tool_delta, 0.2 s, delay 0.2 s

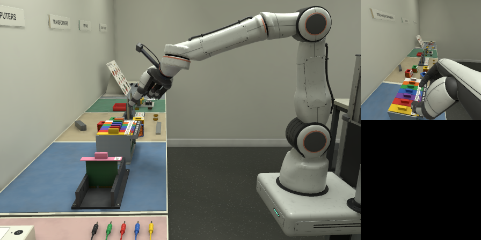R -170 235 1173, -60 78 16, 8 -14 99, 28, tips 22 32 177, 22 101 178, 9 62 103, -14 58 93, -31 56 82. Camera 492, 0 26 97, 100 -2 0

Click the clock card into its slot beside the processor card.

R492504477500499500500t500500500i499500500m500500503r500500500l501499503
